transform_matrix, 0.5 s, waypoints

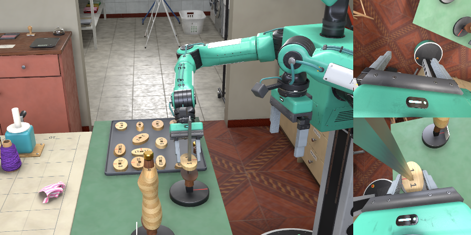R 559 36 969, 10 64 -76, 99 -15 1, 56. L 431 417 1227, 0 0 -100, 0 -100 0, 110. Base. Camera 907 1199 1714, -23 -87 -44, -97 26 -1
right matrix: 0.103 0.989 0.103 0.559 0.753 -0.145 0.642 0.036 0.650 0.011 -0.760 0.969; gripper: 0.056
left matrix: 1.000 0.000 -0.001 0.431 0.000 -1.000 -0.002 0.417 -0.001 0.002 -1.000 1.227; gripper: 0.110
base: 0.000 0.000 0.000

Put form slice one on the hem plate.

right matrix: 0.102 0.989 0.106 0.559 0.754 -0.147 0.641 0.036 0.649 0.014 -0.761 0.933; gripper: 0.039
left matrix: 1.000 0.000 -0.002 0.431 0.000 -1.000 0.000 0.417 -0.002 0.000 -1.000 1.227
